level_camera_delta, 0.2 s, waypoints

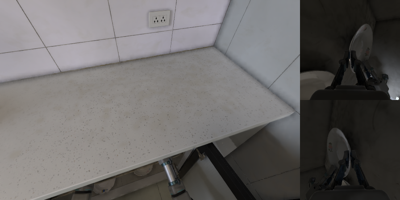R -34 813 419, -40 62 68, 55 75 -37, 5. L -183 810 416, 50 63 59, 55 -76 35, 5. Base. Camera 871, 0 76 65, 100 0 0

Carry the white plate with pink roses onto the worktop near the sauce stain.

R526482426500502502495 L527483419501502498495 B501500500
